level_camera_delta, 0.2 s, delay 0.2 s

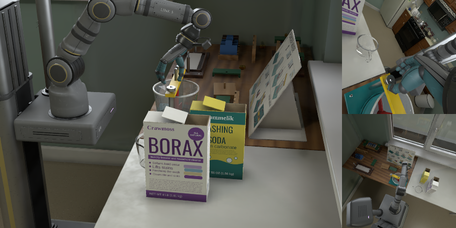R -7 616 1592, 0 100 0, -94 0 -33, 41, tips 13 12 104, 18 66 105, 3 66 105. Base. Camera 821, -1 42 91, 100 1 0

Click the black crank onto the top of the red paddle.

R500456500t500499500i500500500m500501500 B500500500
